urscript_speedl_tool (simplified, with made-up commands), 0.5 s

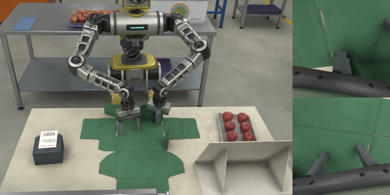R -50 1046 1223, 9 97 -22, -92 0 -39, 76. L 91 1041 1300, -1 100 9, -95 -3 31, 0. Base. Camera 1062, 2 57 82, 100 -3 0

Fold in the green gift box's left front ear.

right: speedl(in_tool([0.000, 0.000, 0.000, 0.00, 0.00, 0.00]), a=5)
right: rq_move(78)
left: speedl(in_tool([-0.025, -0.092, -0.012, 0.07, 0.34, -0.51]), a=5)
left: rq_move(254)
set_base([0.000, 0.000, 0.000])
